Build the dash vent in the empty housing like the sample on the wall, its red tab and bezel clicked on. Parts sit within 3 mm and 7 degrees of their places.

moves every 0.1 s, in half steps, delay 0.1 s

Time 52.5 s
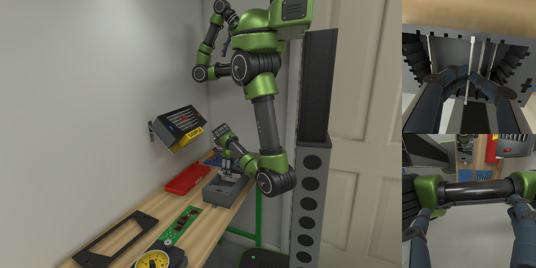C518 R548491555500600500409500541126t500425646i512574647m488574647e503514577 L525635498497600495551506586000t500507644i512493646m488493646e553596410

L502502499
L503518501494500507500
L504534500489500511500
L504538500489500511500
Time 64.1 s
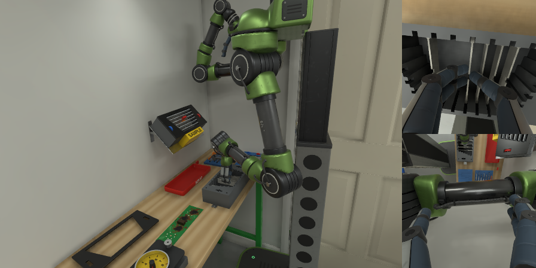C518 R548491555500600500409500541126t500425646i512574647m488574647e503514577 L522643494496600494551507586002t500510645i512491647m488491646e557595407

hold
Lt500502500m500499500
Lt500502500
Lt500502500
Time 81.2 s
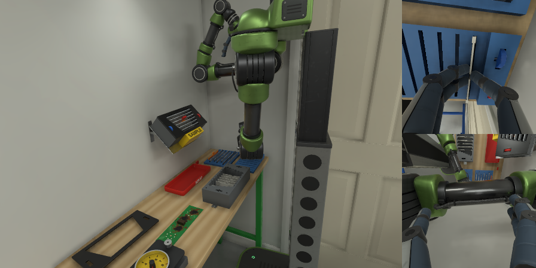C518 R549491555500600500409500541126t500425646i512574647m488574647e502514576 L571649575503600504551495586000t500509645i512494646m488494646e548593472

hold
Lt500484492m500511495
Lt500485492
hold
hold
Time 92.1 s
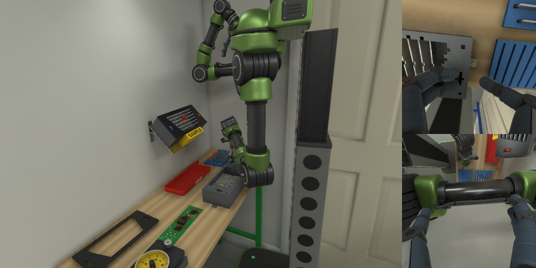C518 R548491555500600500409500541126t500425646i512574647m488574647e503514576 L541633529500600500551500586023t500521630i512481631m488481631e542600432

L535510568t500497500i500503500m500503500
L535510568t500498499i500502499m500502499
L533510569t500494497i500505498m500505498
L533510569t500499500i500501500m500501500
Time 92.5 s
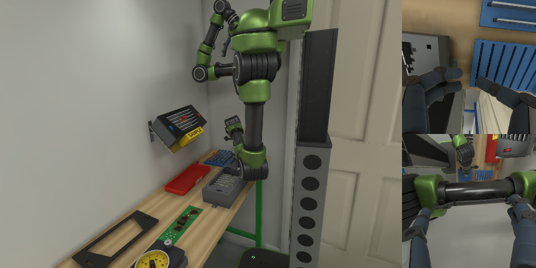C518 R548491555500600500409500541126t500425646i512574647m488574647e503514576 L546635541501600500551500586017t500518628i512483630m488484630e542600443

L533510569t500497499i500503499m500503499
L533512569t500500502i500501501m500501501
L534512571t500499500i500501500m500501500
L533512569t500495498i500504499m500504499
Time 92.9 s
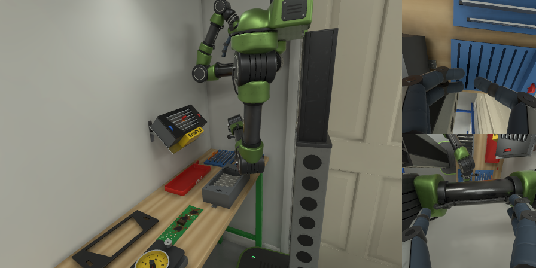C518 R549491555500600500409500541126t500425646i512574647m488574647e503514576 L552637554501600499551500586014t500516629i512485630m488486630e542599454

L533510569t500499500i500501500m500501500
L533510569t500496498i500503499m500503499
L533510569t500502502i500499501m500498501
L533510569
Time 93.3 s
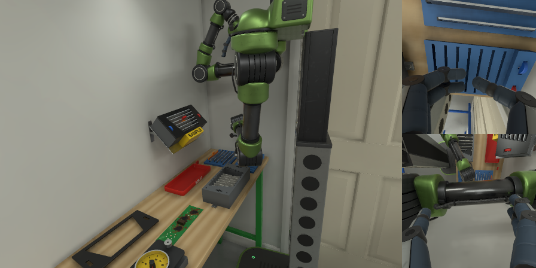C518 R549491555500600500409500541126t500425646i512574647m488574647e502514576 L558639566501600500551500586008t500513627i512488629m488488629e544595465

L533510569
L535510568m500499501
L534512566
L535516564
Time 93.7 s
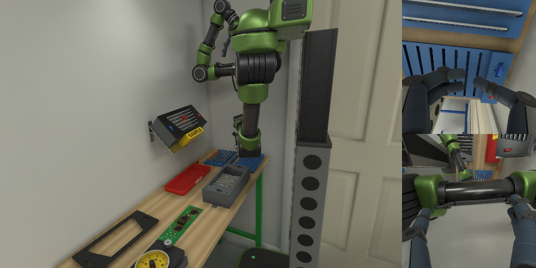C518 R549491555500600500409500541126t500425646i512574647m488574647e502514576 L563641578501600499551500586012t500515629i512486630m488486630e546590477

L536516561
L533516554
L522510534
L512504515
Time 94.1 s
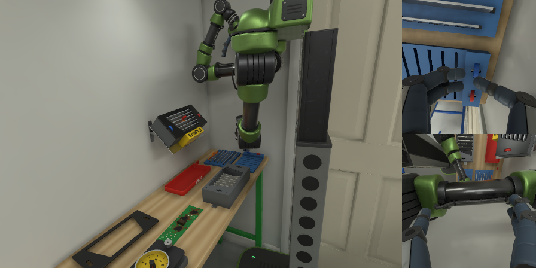C518 R549491555500600500409500541126t500425646i512574647m488574647e502514576 L569644588501600499551500586012t500515629i512486630m488486631e549585487

hold
hold
hold
hold
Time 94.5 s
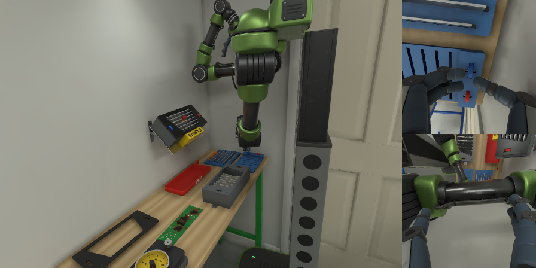C518 R548491555500600500409500541126t500425646i512574647m488574647e502514576 L569644588501600500551500586012t500515629i512486630m488486631e549584487

hold
L503514501
L503526501
L504534500
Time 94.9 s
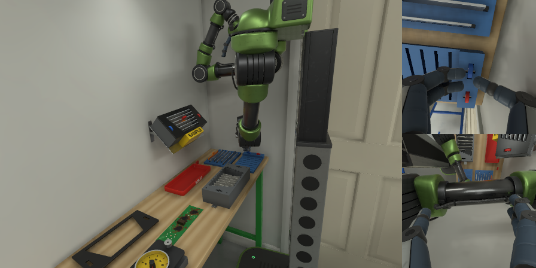C518 R549491555500600500409500541126t500425646i512574647m488574647e502514576 L569646588501600500551500586012t500515629i512486630m488486631e549584488

L504530499
L501520497
hold
hold
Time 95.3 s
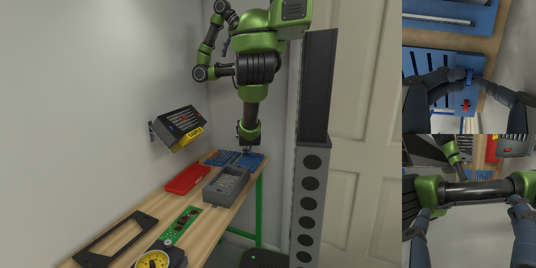C518 R549491555500600500409500541126t500425646i512574647m488574647e502514576 L570650589501600500551500586012t500515629i512486630m488486631e549583488

hold
Lt500497501i500504501m500504500
Lt500496501m500505500
Lt500496501i500505500m500505500
Lt500495501i500506500m500505500
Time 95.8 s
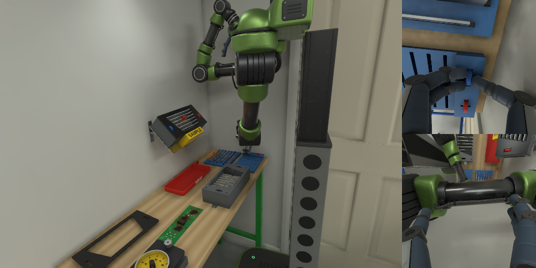C518 R549491555500600500409500541126t500425646i512574647m488574647e502514576 L570650589501600500551499586005t500512629i512490631m488489631e549583488

Lt500499500i500501500m500501500
Lt500498498i500502498m500502498
Lt500495496i500504497m500503497
Lt500493495i500505497m500505497
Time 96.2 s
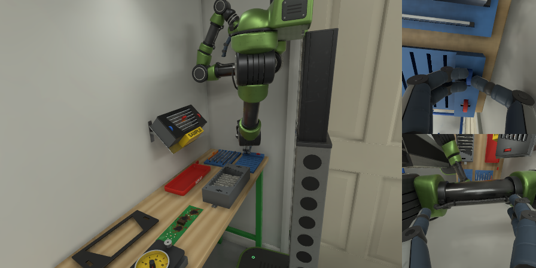C518 R549491555500600500409500541126t500425646i512574647m488574647e502514576 L570650589501600500551499586004t500512629i512491631m488491630e549583488

Lm500504498
hold
Lt500494497
hold
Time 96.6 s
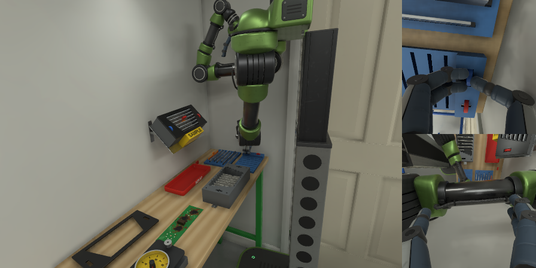C518 R548491555500600500409500541126t500425646i512574647m488574647e502514576 L569650588501600500551500586003t500510628i512491631m488491630e549584488

Li500505497
hold
L503498497
L503486497
L500472496
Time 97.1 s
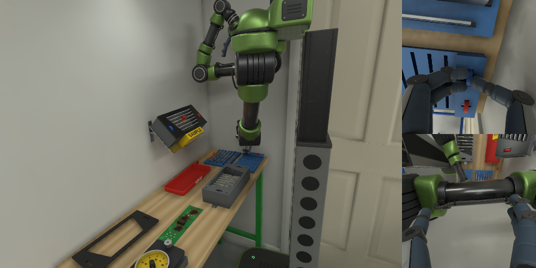C518 R549491555500600500409500541126t500425646i512574647m488574647e502514576 L570650588501600500551500586003t500510628i512491631m488491630e549584488

L495456487
L489448476
L482448458497500503500
L475450441493500505500t500496498i500505497m500505497
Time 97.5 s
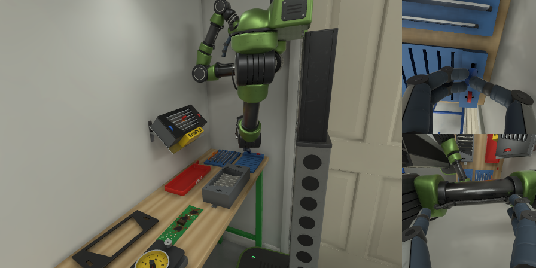C518 R549491555500600500409500541126t500425646i512574647m488574647e502514576 L568642585500600500551500586000t500509627i512491630m488491630e548586484

L467460414487500509500
L460468391479500512500
L455474372472500515500
L453476362468500517500
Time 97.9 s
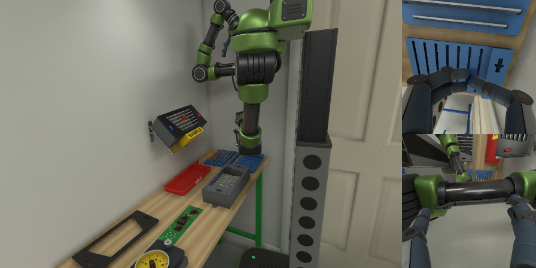C518 R549491555500600500409500541126t500425646i512574647m488574647e502514576 L561636569494599490551511586000t500509627i512491630m488491630e546592474

L451476356467500519500
L450476354467500519500
L450476354467500519500
L448478355469500519500
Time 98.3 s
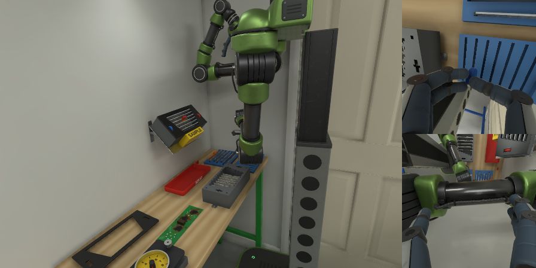C518 R549491555500600500409500541126t500425646i512574647m488574647e503514577 L552632545484595473548532582000t500509628i512491630m488491630e545596462

L445484356473500515500
L439488358480500510500
L431494359
L425498360t500497499i500506497
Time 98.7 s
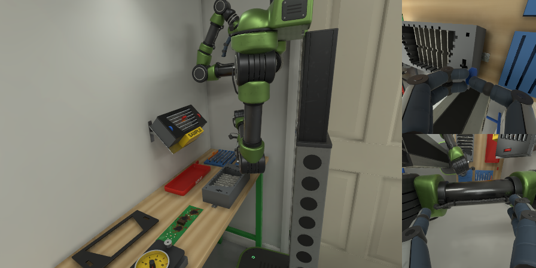C518 R549491555500600500409500541126t500425646i512574647m488574647e503514577 L542629521478590462546544577000t500509628i512491630m488491630e542600447

L423500360
L423502362
L424502364
L424502364
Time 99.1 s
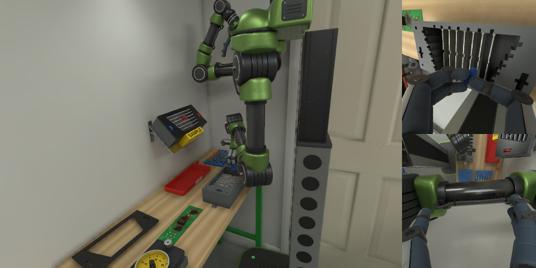C518 R548491555500600500409500541126t500425646i512574647m488574647e503514577 L528630497478590461546545577000t500509628i512492631m488491630e543600425

L427500367
L430502375
L441504392
L450510410
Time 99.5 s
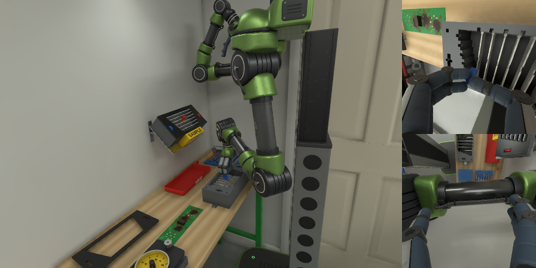C518 R548491555500600500409500541126t500425646i512574647m488574647e503514577 L516630476478590461546544577000t500509628i512492631m488491630e553596408

L459514426
L466514440
L479510461
hold
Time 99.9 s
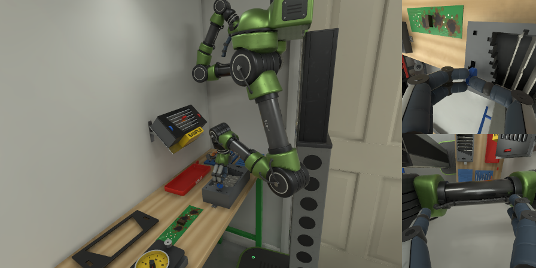C518 R548491555500600500409500541126t500425646i512574647m488574647e503514577 L509632465478589461546545577000t500509628i512492631m488491630e563593405

hold
hold
hold
L500506500
L500514500501500502500
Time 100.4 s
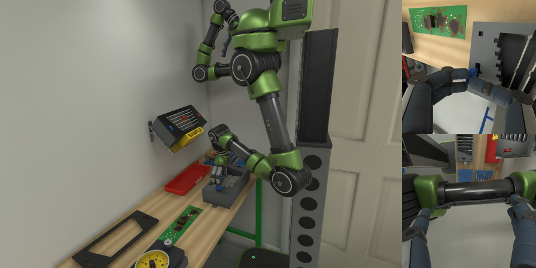C518 R548491555500600500409500541126t500425646i512574647m488574647e503514577 L509632464477589461546545577000t500509628i512492631m488491630e564593405

L500520500
L500522500
L500522500t500497500i500506496m500506497
L502522499
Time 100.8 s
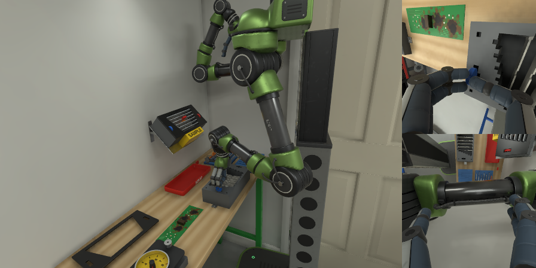C518 R548491555500600500409500541126t500425646i512574647m488574647e503514577 L508636465477589461545545577000t500509628i512492631m488491630e564593405

hold
L502508499
hold
hold
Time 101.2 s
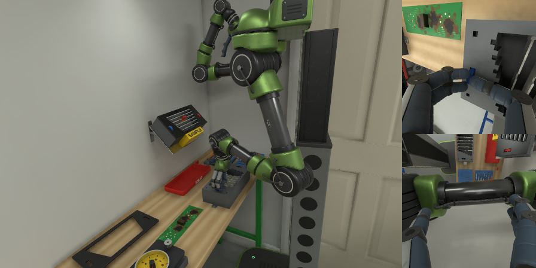C518 R548491555500600500409500541126t500425646i512574647m488574647e503514577 L508638465477589461545545577001t500509629i512492631m488492631e564593404

Lt500497499i500504497m500504497
L502496499t500499500i500502499m500501499
L502488499t500501500i500499500m500499500
L503480501t500503500i500498500m500498500
L503474501t500504500i500496500m500496500
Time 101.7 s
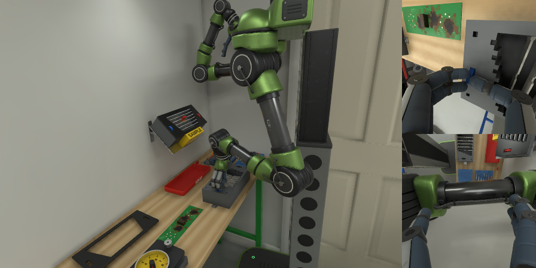C518 R548491555500600500409500541126t500425646i512574647m488574647e503514577 L508637465477589461545545577002t500510629i512491631m488491631e564593404

L503474501t500505500i500495500m500495500
L503480501
hold
hold
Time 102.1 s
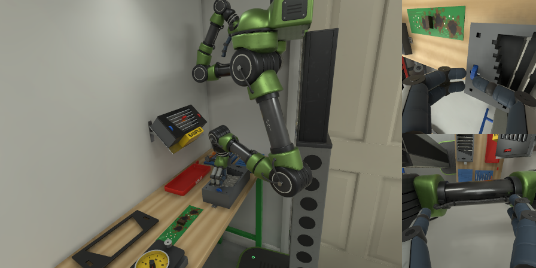C518 R548491555500600500409500541126t500425646i512574647m488574647e503514577 L509633465477589461545545577012t500515629i512486631m488486631e563593405

hold
L519500527505500496500
L538498558510500494500
L559498593517502489500
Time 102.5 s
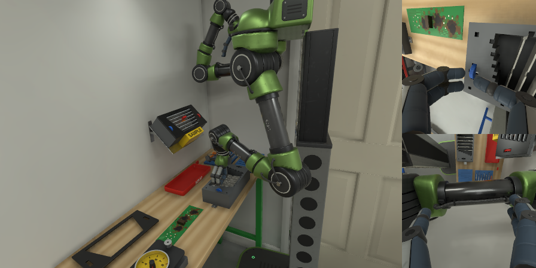C518 R548491555500600500409500541126t500425646i512574647m488574647e503514577 L511633469478590463546543578013t500515629i512486631m488486631e561594405

L571498612521500488500
L578498624525500486500
L582498629527500485500
L582498629526500484500
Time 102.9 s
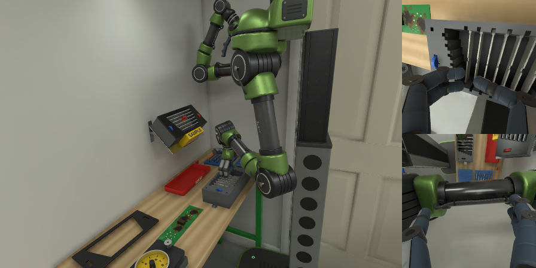C518 R548491555500600500409500541126t500425646i512574647m488574647e503514576 L523633489485596475549530582013t500515629i512486631m488486631e550597410

L584498628526500484500
L582498629526500484500
L583498631526500484500
L582500629527500485500
